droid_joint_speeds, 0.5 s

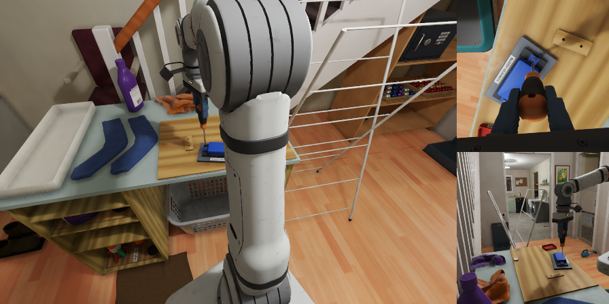R joints 15 10 97 -1 74 71, 513 -122 197, -2 -1 -100, 100 7 -2, 27. Torso joints 323. Camera -7 106 568, 60 -38 -70, -53 -85 0

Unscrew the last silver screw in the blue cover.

[0.00, -0.01, 0.01, 0.00, -0.01, 1.99, 0.85, 0.000]
